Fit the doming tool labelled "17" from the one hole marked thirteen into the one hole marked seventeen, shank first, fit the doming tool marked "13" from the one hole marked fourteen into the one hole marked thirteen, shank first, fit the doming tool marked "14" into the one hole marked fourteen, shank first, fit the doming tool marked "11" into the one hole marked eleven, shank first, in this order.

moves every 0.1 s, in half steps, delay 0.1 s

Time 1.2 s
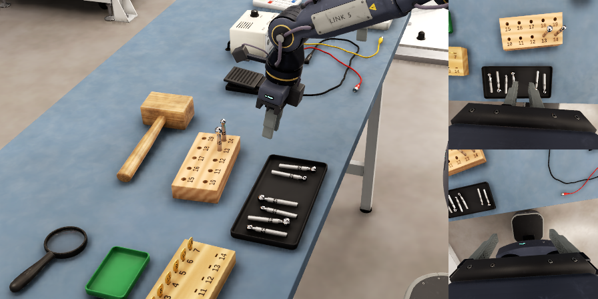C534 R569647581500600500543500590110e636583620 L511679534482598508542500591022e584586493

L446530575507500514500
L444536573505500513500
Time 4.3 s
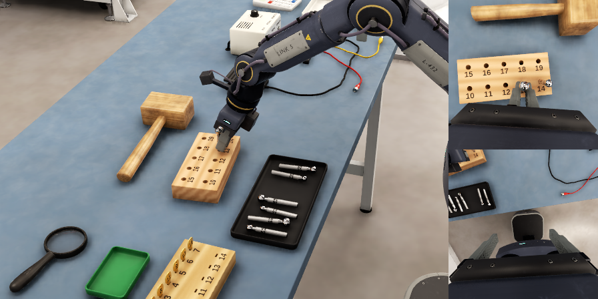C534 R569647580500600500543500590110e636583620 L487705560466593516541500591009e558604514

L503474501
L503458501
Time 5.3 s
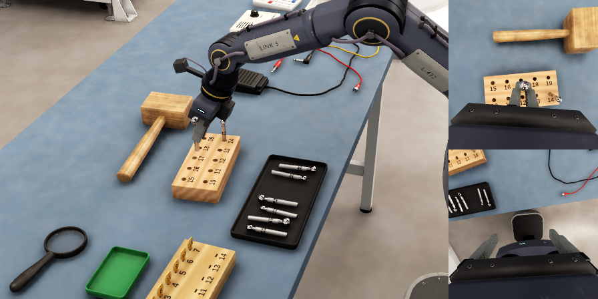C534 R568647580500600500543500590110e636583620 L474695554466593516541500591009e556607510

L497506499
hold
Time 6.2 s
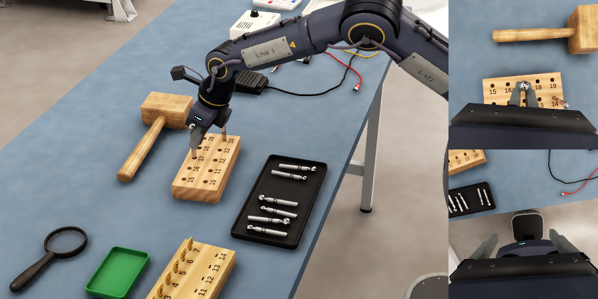C534 R569647580500600500543500590110e636583620 L473699553466593516541500591009e554609510

L503508501
hold
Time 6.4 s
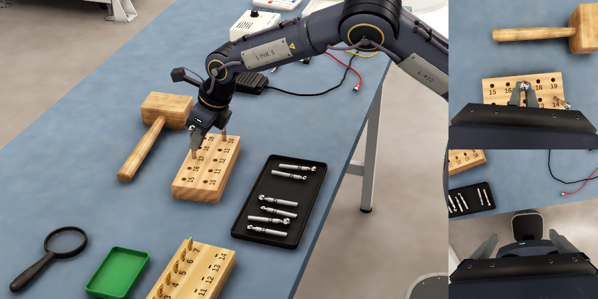C534 R569647580500600500543500590110e636583620 L472700553466593516541500591009e554609510

hold
hold
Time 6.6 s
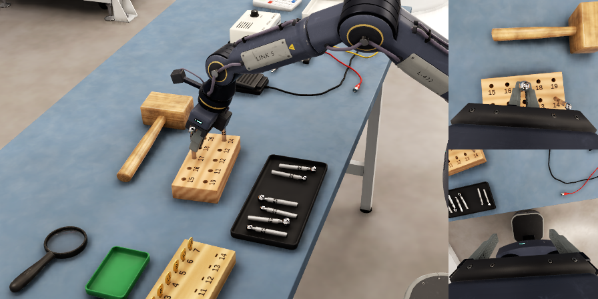C534 R569647580500600500543500590110e636583620 L472700553466593516541500591009e554610510

L504508499
L504518499
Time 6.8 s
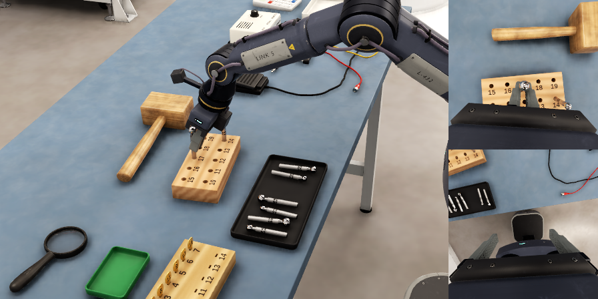C534 R569647580500600500543500590110e636583620 L473701553466593516541500591009e554610510

L502520499
L503516501500500500513
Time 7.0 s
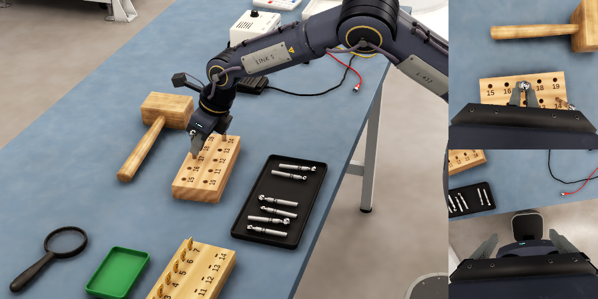C534 R569647580500600500543500590110e636583620 L473703553466593516541500591009e553611510

L503510501
hold
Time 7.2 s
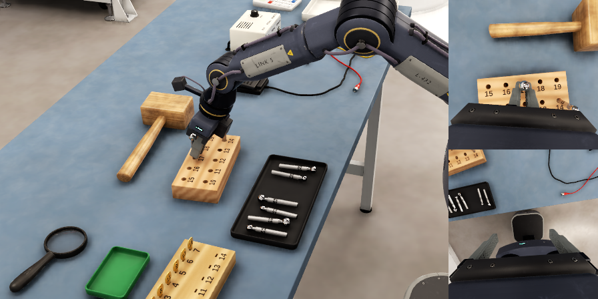C534 R569647580500600500543500590110e636583620 L473705553466593516541500591014e553612511

hold
L502498499
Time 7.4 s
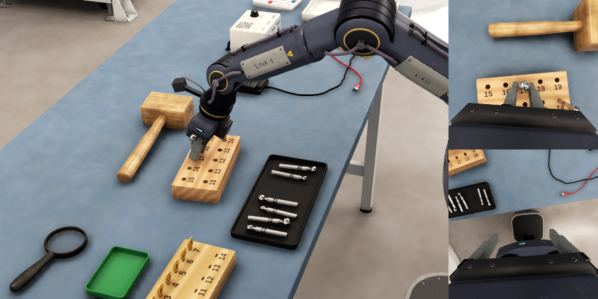C534 R569647580500600500543500590110e636583620 L473705553466593516541500591022e552612511

hold
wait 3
L509478497
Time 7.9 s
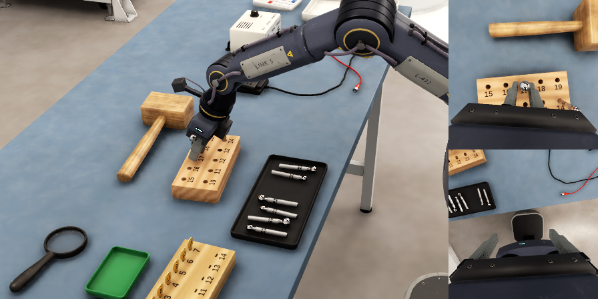C534 R569647580500600500543500590110e636583620 L473705553466593516541500591022e552612511

L519456495
R504498501 L531436497499500498500
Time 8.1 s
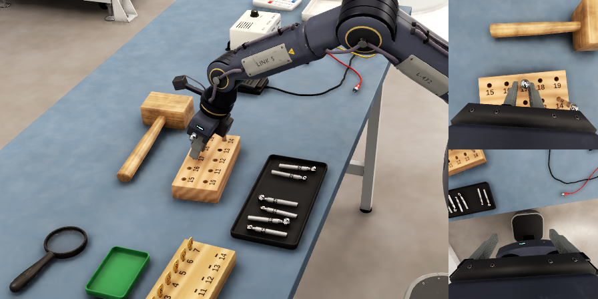C534 R569647580500600500543500590110e636583620 L474701553465593516541500591022e555609510

L543432506
L556444526499500498500e535460498
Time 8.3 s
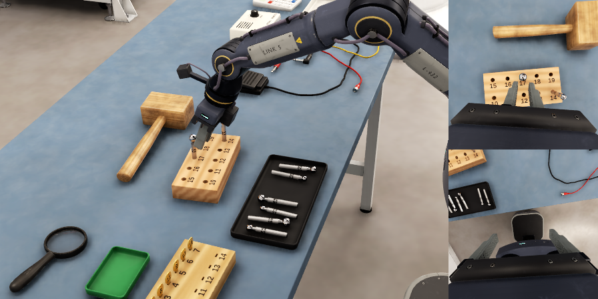C534 R569647580500600500543500590110e636583620 L477695553466593516541500591022e557606509

L566466548499500496500e530470513
L560496559e516484528
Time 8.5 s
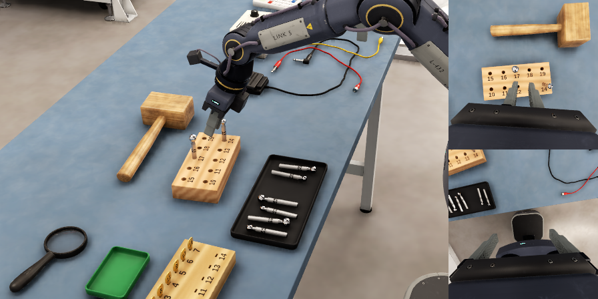C534 R569647580500600500543500590110e636583620 L486689558467593515541500591022e563600509

L547520560497500499500
L530532547497500499500
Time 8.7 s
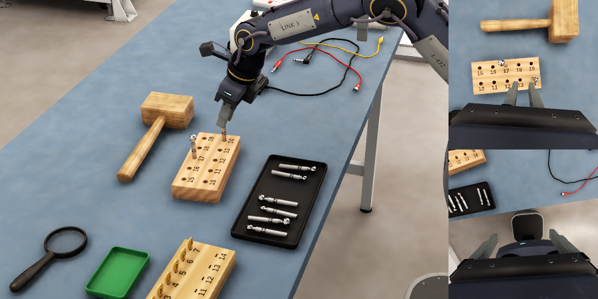C534 R569647580500600500543500590110e636583620 L490691563468593515541500591022e564599511

L515532529499500498500
L504520511
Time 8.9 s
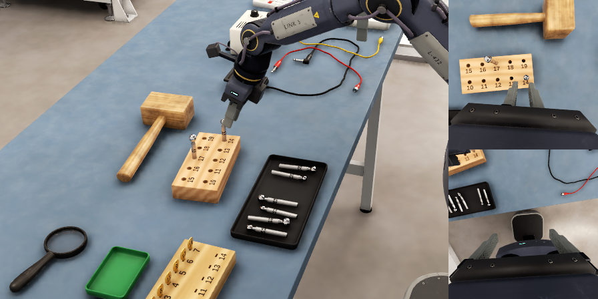C534 R569647581500600500543500590110e636583620 L492694568468594514541500591022e563599516

hold
hold
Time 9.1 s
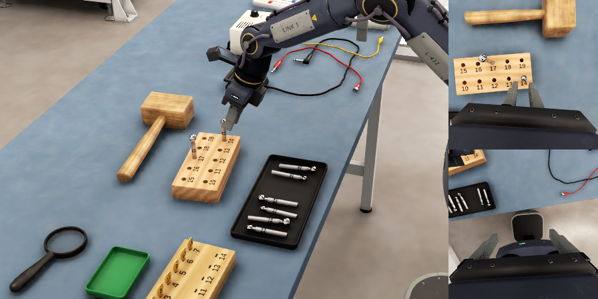C534 R569647580500600500543500590110e636583620 L492696569469594514541500591022e562601517

hold
L497520503
L489540506
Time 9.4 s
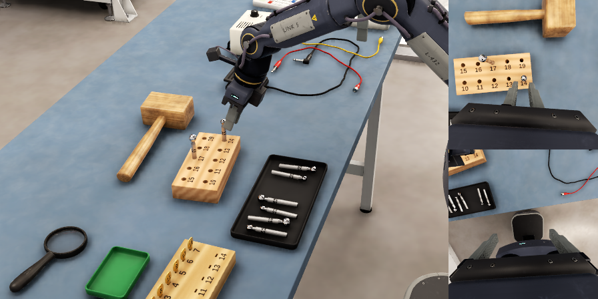C534 R569647580500600500543500590110e636583620 L492696569469594514541500591022e561601518

L488542507
L489530506500500500478
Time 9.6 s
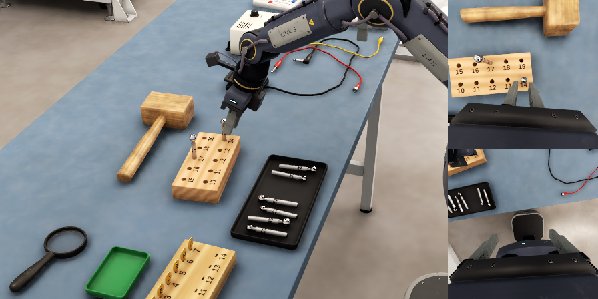C534 R569647580500600500543500590110e636583620 L491701569469594514541500591022e560603519

L497516503
L500504500
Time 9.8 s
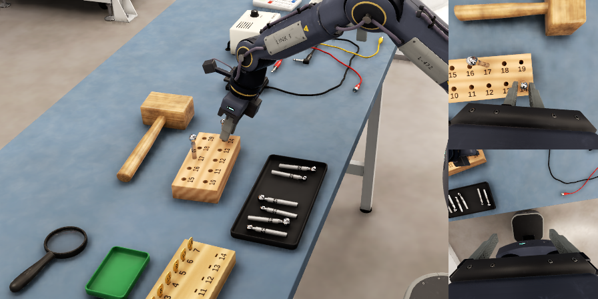C534 R569647580500600500543500590110e636583620 L489705570469594514541500591022e558606520

hold
L503500501
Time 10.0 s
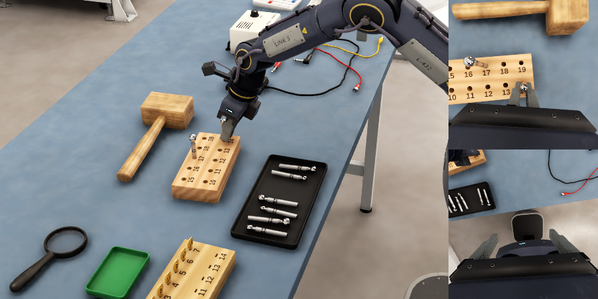C534 R569647580500600500543500590110e636583620 L489705570469594514541500591010e558606520

hold
hold
hold
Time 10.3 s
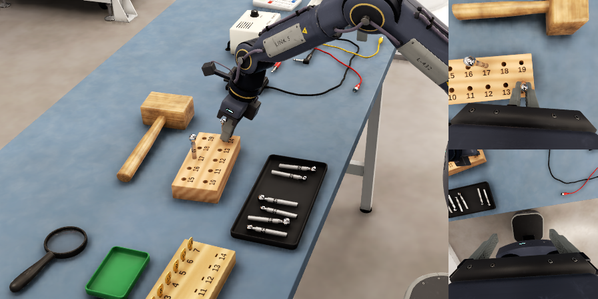C534 R569647580500600500543500590110e636583620 L489705570469594514541500591009e558606520

hold
L503488501
L503474501
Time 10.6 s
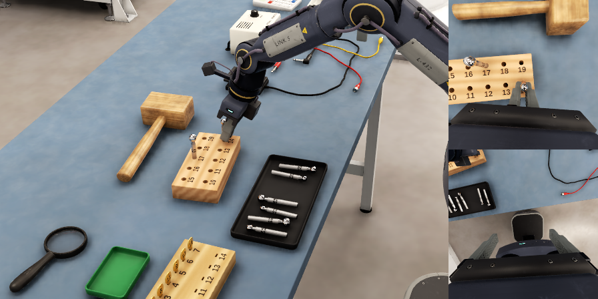C534 R569647580500600500543500590110e636583620 L489705570469594514541500591009e558606520

L502458499
L501448496
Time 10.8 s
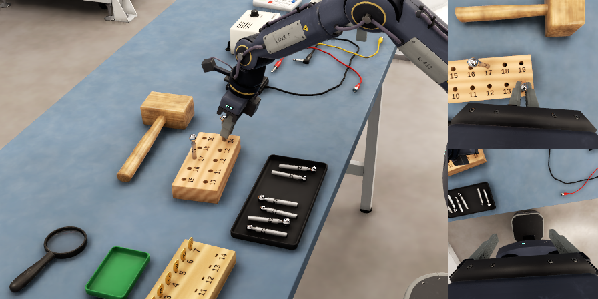C534 R569647580500600500543500590110e636583620 L489701570469594514541500591009e559604519

L496456476
L491474457
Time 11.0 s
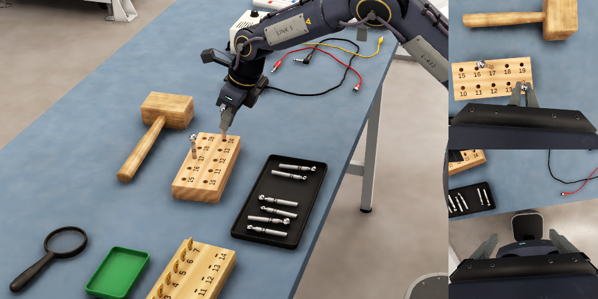C534 R569647580500600500543500590110e636583620 L489696569469594514541500591009e560603518

L492494454
L493506464
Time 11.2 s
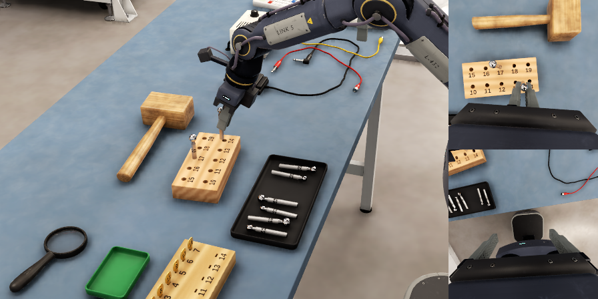C534 R569647580500600500543500590110e636583620 L487695562469594514541500591009e561601513

L498510482
L500506494
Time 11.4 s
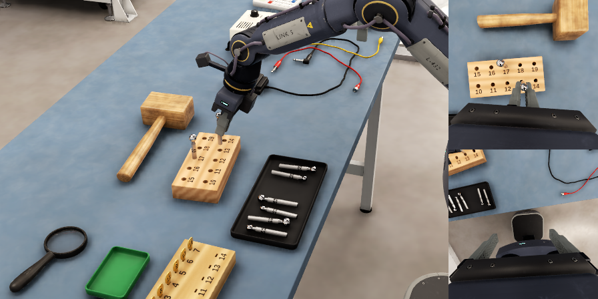C534 R569647580500600500543500590110e636583620 L487696560469594514541500591009e561602512

hold
hold
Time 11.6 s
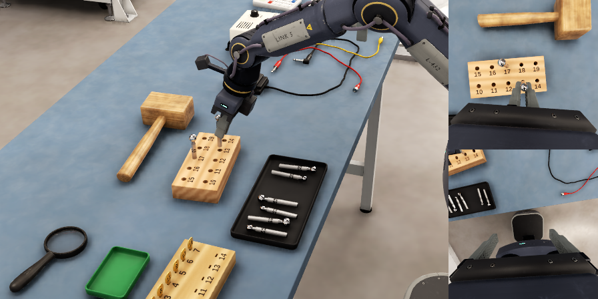C534 R569647580500600500543500590110e636583620 L487697560469594514541500591009e560602512

hold
L502504499
L502510499
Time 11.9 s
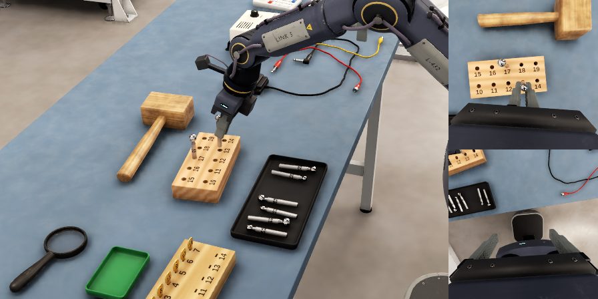C534 R569647580500600500543500590110e636583620 L487697560469594514541500591009e560602513

L502510499
L503508501
